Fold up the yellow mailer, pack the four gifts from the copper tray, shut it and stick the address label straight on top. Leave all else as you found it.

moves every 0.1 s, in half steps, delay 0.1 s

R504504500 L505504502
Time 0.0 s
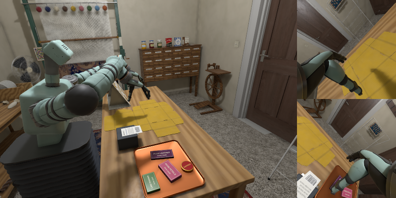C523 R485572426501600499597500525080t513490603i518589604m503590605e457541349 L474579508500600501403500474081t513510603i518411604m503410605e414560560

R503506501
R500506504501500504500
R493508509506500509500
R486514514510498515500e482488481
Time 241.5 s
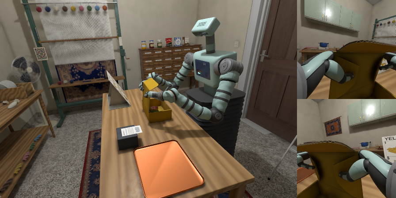C523 R491596525508549413409468473017t513525604i518555605m504556605e561621603 L499596491469549581593532517016t513475603i518446605m504447604e597618447

R552536511492500529500t500501500i500499500 L555538512492500529500t500499500i500502500
R548546511490500530500t500499500i500499500m500501500 L550546512493500531500m500501500
R541548510494498528500t500498500i500501500m500502500 L541548511492500527500t500502500i500499500m500499500
R527540508501498523500t500498500i500502500m500503500 L528544506489502520500t500502499m500499499
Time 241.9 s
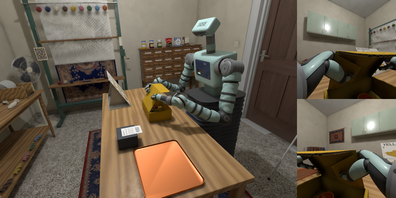C523 R502604527498545411418448476018t513525604i518555605m504556605e577627605 L510603493458545579584552515017t513475603i518445605m504445605e613625452

R516530508509498518500t499500500i500501500m500501500 L520534501486504512500t500503499i499498499m500499498
R508518510513498512500t499500500i500501500 L511522496482502503500t500508500i499493499m500495499
R502510510516500508500t500496500i500505500m500503500 L507514491480500497500
R501508513521502504500t500488500i500512500m500510500 L506510487479498496500t500512501i499489500m500491500
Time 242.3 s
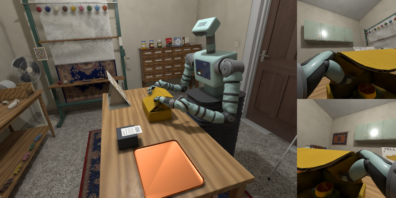C523 R505609529493551414426440471024t512522604i518558605m504560606e583628609 L513609493455551573580560507030t513482603i517440604m504439604e619626451

R500508517525500503500t501494500i500506500m500504499e482494509 L507508486477498492500i500493501
R497508520529500503500t501490500i500509500m499507499 L508506482473500487500t500513500i500491500m500489500
R494506522531500502500m499503499 L508506477471500486500t500509500i501497500m499494500
R494504522529500501500t501488499i499510499m499508499 L505504476474500489500t501509500i501496501m499494501
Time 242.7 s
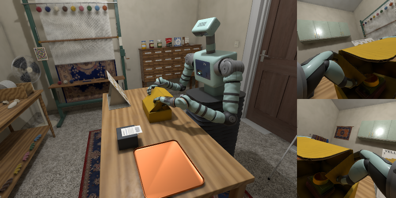C523 R504611533491567426427445459046t513511604i518570605m504570605e581626612 L515611489459567562584554497054t512494604i517429605m504428604e618624447

R497504519522502500500t500491499i499506499m499507499 L504502483481500490500t501501501i500498501m500500501
R499502509511502500500t500497500i500502500 L503502492490500496500t500497501i500501501e487494494
Rt499502500i500497500m500501500 Lt500494500i499504500
Rt500505501i500495501m501498501 Lt500490500i499508500m500504500
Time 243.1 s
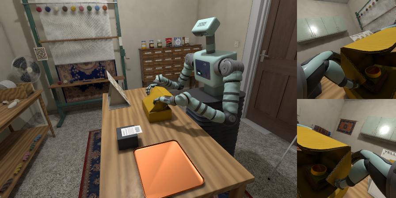C523 R503611536490576436427451453061t513503604i517576605m503577604e576624615 L515611485463576553587549490061t513497605i518424606m504424605e616622443

Rt500510501i500492501m501496501 Lt501486500i499511500m500505500
Rt501515500i500489500m500494500 Lt501487500i499511500
Rt501511500i500492500m500496500 Lt501492499i500510499m500505499
Rt501507499i500493499m500495500 Lt500497499m500505499
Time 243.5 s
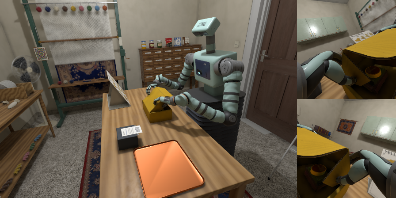C523 R503611536490576436427451453044t513513605i518569606m503572605e576624615 L515611485463576553587549490043t513485605i518430606m504429605e616622443

Ri500494499m500495500 Lm500505500
Lt500501500m500503500
Rt500501500i500496500m500497500 Lt500502500i499503500m500501500
Rm500498500 Lt500502500i499502500
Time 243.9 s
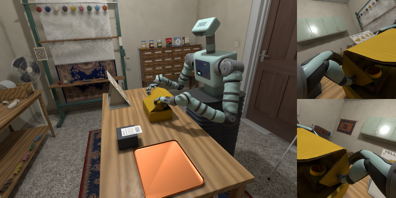C523 R503611536490576436427451453037t513517604i518566605m503567605e576624615 L515611485463576553587549490039t513485604i518433605m504433605e616622443

R499492513503502497500t500498500i500499500m500500501 Lt500502500
R496480527508508488500m500499500 Li500501500
R496466534511512480500t500491500i500506500m500505500 Lt500502500
R498454533514514475500t500494500i500503500m500503500
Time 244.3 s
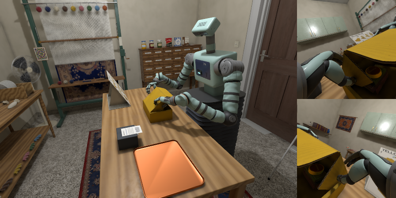C523 R503608540493579439422458454037t513515604i518564605m503566605e574623617 L515611485463576553586549490042t512487604i518433605m504432605e616622443

R506442519515514472500t500493500i500506500m500505500
R516430502517514472500t500499500i500501500m500501500e401436512
R527426487517516472500t500495500i500506500m500505500
R533428476516516470500t500490500i500510500m500509500
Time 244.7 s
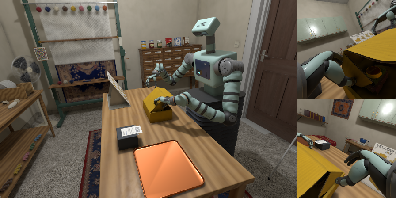C523 R505594543504586449411480460049t513509604i518570605m503571605e559613622 L515611485463576553587549490043t512488604i518433605m504432605e616622443

R530450466516516470500t500488500i500512500m500511500
R522478459516516470500
R518502448514514471500
R518516437515514472500e444446441
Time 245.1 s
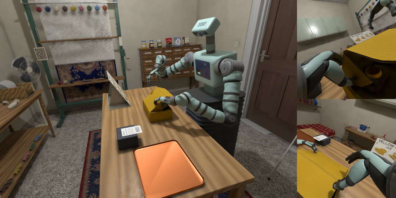C523 R511586535518589458405505470072t513497604i518582605m503581605e538594620 L515611485463576553587549490043t512488604i518433605m504432605e616622443

R518526432511512478500e458468433
R519532436506508487500e475490439
R518538449502504495500e493508451
R517542463e505520465
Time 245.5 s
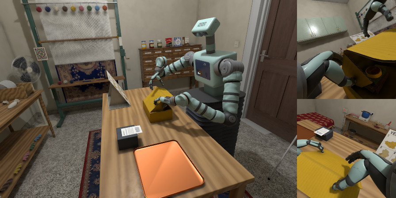C523 R515591521528589463405521479073t513496604i518582605m503582605e530588608 L515611485463576553587549490043t512488604i518432605m504432605e616622443

R513532480e507516480 L499488492
L496468480m500500501
L481466480497504497500t501501500i500501500
L462474487491510495500i500499500
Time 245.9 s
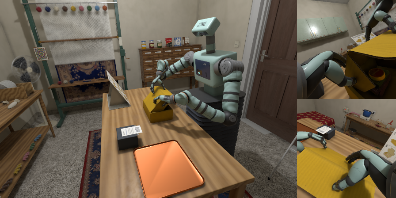C523 R516596517528589463405521479073t513496604i518582605m503582605e531592603 L514607483463576553587549490043t512488604i518434605m504432605e615621441

L452486498486516493500t500502501i500497501m500498500
L451496511480520489500t500500501i500499500m500501499
L453498521477522486500m500501500
Rt500501501 L454500525474522484500t501498500m500501500
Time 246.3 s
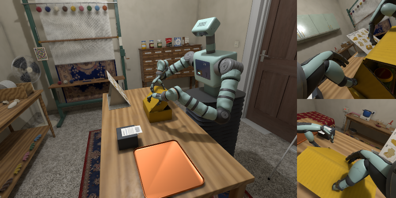C523 R516596517528589463405521479073t513496604i518582605m503582605e531592603 L504604483476585547588540473047t512492605i518432605m504432605e599611434

L456502529474522484500t501495500i500503500m500503500
Rt500501500 L457502532475522486500t501494500i500504500m500504500
L457504537475520486500t501500500i500505500m500505500
Ri500498500 L458508541477520486500i500505500m500505500
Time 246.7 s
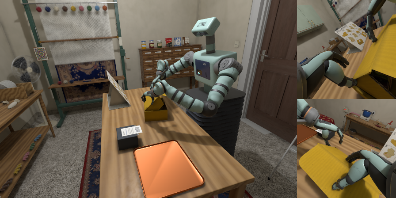C523 R516596517527589463404520479073t513497605i518582605m503584605e531592603 L494605489493594532585522452043t511491605i518435605m504435605e581599435

Rt500504501i500495501m500497500 L462516544480518489500i500505500m500505500
L466522544483514490500i500505500m500505500
Rt500502501i500498500m500499500 L470530544484512492500t502499500i500504500m500505500
Rt500499500i500501500 L473538545484512493500t502499500i500504500m500505500
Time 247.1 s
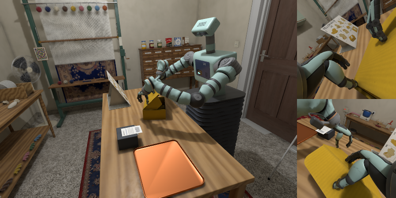C523 R516596517527589463404521479068t513499605i518578606m503582605e531592603 L486609497506598518579506438041t511495604i518441605m504441605e566589444

Rt500499500i500501500m500499501 L479546543490510496500i500504500m500505500
Rt500498499i500504499m501500500 L489554537495506498500i500504500m500505500
Rt500498499i500503500 L500556526t503498500m500501500
Rt500498499i500501500m500499500 L510554515t504494500m500500499
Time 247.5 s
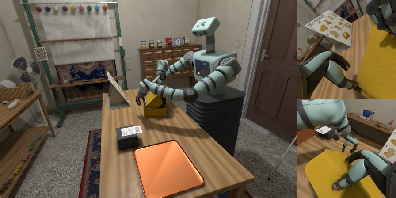C523 R516596517528589463405521479072t513496605i518580605m504582605e531592603 L482618506511599510574498433036t509495604i518446605m504447605e560586456

R502506499499500507500t500502500i500498500 L512540508501498502500t504487500i500505499m500503499
R502510499498500516500t500507501i500494500m500498500 L510542504t506482499i499508497m500505498
R500514500495500524500t500513502i499491501m500496500 Lm500504499
R500518500491500532500t501519502i499488501m500493500 Lt509483499i500506498m500504499
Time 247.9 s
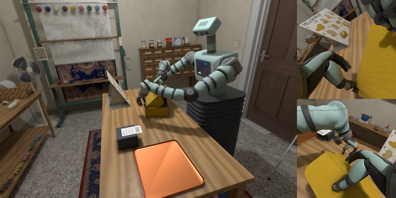C523 R517597517520590462403512478069t513497604i518577606m504580605e532594604 L483620507512599507574496433028t504492603i517452603m504450604e560587458

R501520502491500536500t501513501i500494500m500495500 Lt509483500m500502500
R501518502491500536500t501504500i500501499m500499500 Li500502500
R498518501491500536500m500502500 Lt509483499i500501500
R498520501492500538500 Lt509482499
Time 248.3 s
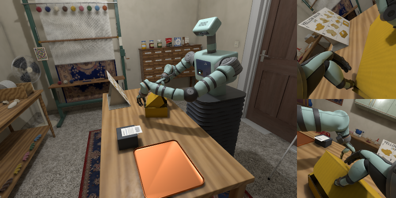C523 R518599517496590456404485478057t513504605i517571606m504575605e539601607 L484620506512599506574495433024t504491603i517456602m504453604e559587458

R498520501492500538500
R498518501489502537500
R499522503489502537500 Lt509482499i500502500m500503500
R501524504492500538500e518506527
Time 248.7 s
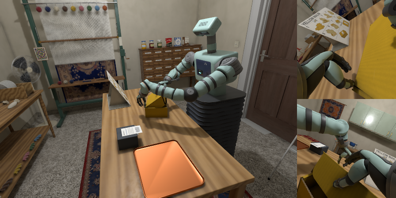C523 R519602517472582450411458480062t514501605i517573605m504577605e545606612 L484620506512599506574495433023t505491603i517457602m504453604e559587458

R501524504492500533500e513502523
R501522502493500526500
R498518501496500517500
hold
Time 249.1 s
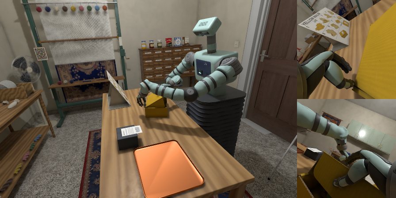C523 R520605518455572447423439483060t516502605i517573605m504577605e549608617 L484620506512599506574495433021t505490603i517459602m504456604e559587458

R492508501499500503500
hold
hold
hold
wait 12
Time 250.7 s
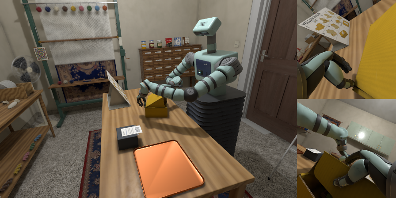C523 R520605518454570446424437483060t516503605i517573605m504577605e550608618 L484620506512599506574496433020t505490603i517459602m504456604e559587458

hold
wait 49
R496508501500508500500 L501538504
R499508503500514500500 L501536504t508484500i500498501m500498500
R503506501500520500500t497505500i500497500m500497500 L501532502t508487500i500490502m500492501
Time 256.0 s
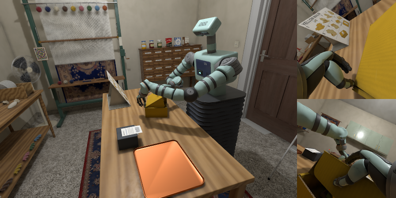C523 R520606518452570448424437486059t515504605i517573605m504577605e551610617 L483620506512599506574496433020t505490603i517459602m504456604e559587458

R505504502500524500500 L501530502t508489502i500485503m500487502
R507506501500526500500t498505500m500497500e532536450 L501528502t507495501i500481502m500483501
R509506501500526500500t498505500i500497500m500497500 L501526502t508490501i500490501m500491501
R507504501501522502500i500497500m500497500 L501524502t509494501i500490500m500491500
